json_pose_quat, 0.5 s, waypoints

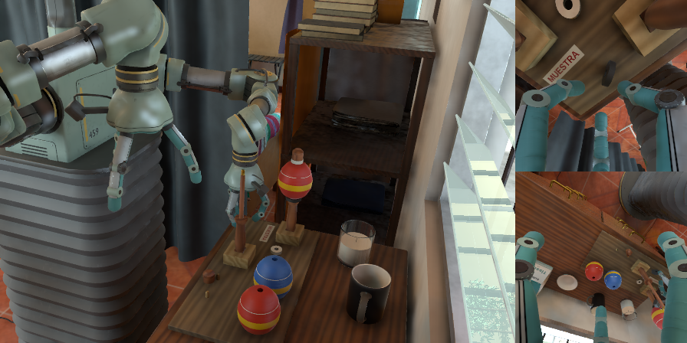R 389 -303 1239, 0 0 -100, 0 100 0, 142, tips 0 -82 147, 71 41 147, -71 41 147. L 439 62 972, 0 0 -100, -21 -98 0, 48, tips 0 32 147, 27 -16 147, -28 -16 147. Base. Camera 738 -867 1570, -25 87 -44, 95 30 5
{"right": {"position": [0.389, -0.303, 1.239], "rotation": [0.002, 0.000, -1.000, -0.001], "gripper": 0.142, "thumb": [0.000, -0.082, 0.147], "index": [0.071, 0.041, 0.147], "middle": [-0.071, 0.041, 0.147]}, "left": {"position": [0.439, 0.062, 0.972], "rotation": [0.001, 0.994, -0.106, 0.000], "gripper": 0.048, "thumb": [0.000, 0.032, 0.147], "index": [0.027, -0.016, 0.147], "middle": [-0.028, -0.016, 0.147]}, "base": [0.000, 0.000, 0.000]}

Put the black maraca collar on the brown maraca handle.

{"right": {"position": [0.390, -0.303, 1.239]}, "left": {"position": [0.449, 0.065, 0.951], "rotation": [0.001, 0.994, -0.106, 0.001], "index": [0.028, -0.016, 0.147]}}
